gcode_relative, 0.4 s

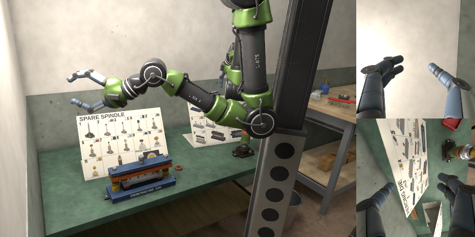R 152 -547 1119, 1 0 -100, -57 82 -1, 90, tips 0 -54 145, 12 53 147, -12 53 147. L 511 354 1285, 96 29 4, 4 1 -100, 50, tips 0 35 145, 12 -33 146, -12 -33 147. Base. Camera 41 956 1489, 24 -90 -37, -96 -27 4

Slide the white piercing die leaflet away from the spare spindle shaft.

M2
